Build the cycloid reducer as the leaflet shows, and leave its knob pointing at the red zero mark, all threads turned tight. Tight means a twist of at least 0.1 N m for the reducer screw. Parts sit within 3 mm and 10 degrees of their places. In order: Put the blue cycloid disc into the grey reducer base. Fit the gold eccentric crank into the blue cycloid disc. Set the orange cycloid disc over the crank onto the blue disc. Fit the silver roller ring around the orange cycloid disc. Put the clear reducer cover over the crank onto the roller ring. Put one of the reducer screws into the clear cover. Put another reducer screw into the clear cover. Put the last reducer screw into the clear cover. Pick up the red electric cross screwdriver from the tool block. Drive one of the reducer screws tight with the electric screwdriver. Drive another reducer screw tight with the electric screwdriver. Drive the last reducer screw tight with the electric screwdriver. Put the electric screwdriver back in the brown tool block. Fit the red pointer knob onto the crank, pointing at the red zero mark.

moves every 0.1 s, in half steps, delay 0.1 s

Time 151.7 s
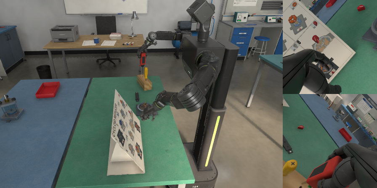C530 R500639650500600500409500459036t513510605i519558606m503559605r489559602l477554592e593602674 L510686493500600500599500490042t512488604i520433605m505433605r492466555l482467550e553604427

R485468370500466500500
R494476362500464500500
R502480358500462500500
R506484357500462500500
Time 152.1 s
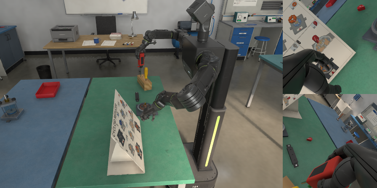C530 R497635629500600501418500443036t513510605i519558606m503559605r489559602l477554592e583598675 L510686493500600500599500490042t512488604i520433605m505433605r492466555l482467550e553604427

R510490359498462501500
R515492358498462501500
R517494358497462500500
R520498358499462498500e401470477
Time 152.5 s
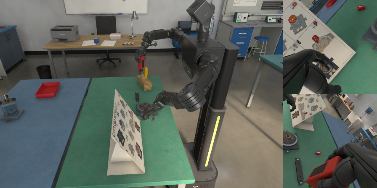C530 R499634610500600501430500429036t513510605i519558606m503559605r489559602l477554592e573595675 L510686493500600500599500490042t512488604i520433605m505433605r492466555l482467550e553604427

R523500358499462498500e393466471
R526502362498462501500e392460461
R530504360498462501500
R534508362498462501500
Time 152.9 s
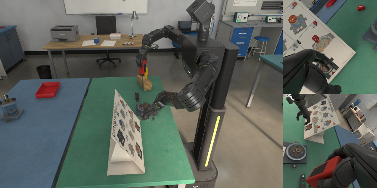C530 R502634588500600501446501416036t513510605i519558606m503559605r489559602l477554592e557590670 L510686493500600500599500490042t512488604i520433605m505433605r492466555l482467550e553604428

R537510362498464501500
R542516366498464501500
R546520370498464501500
R551526379497464500500t500534490m501490496r501495499e402492411
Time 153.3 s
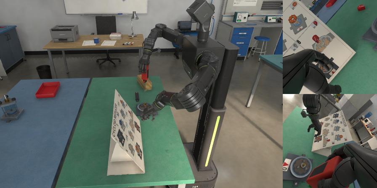C530 R508637564500600501467501406036t513510605i519558606m503559605r489559602l477554592e534585657 L510686493500600500599500490042t512488604i520433605m505433605r492466555l482467550e553604427

R553530393497468500500e416496414
R548534421499474498500
R536534450
R523526475498490501500
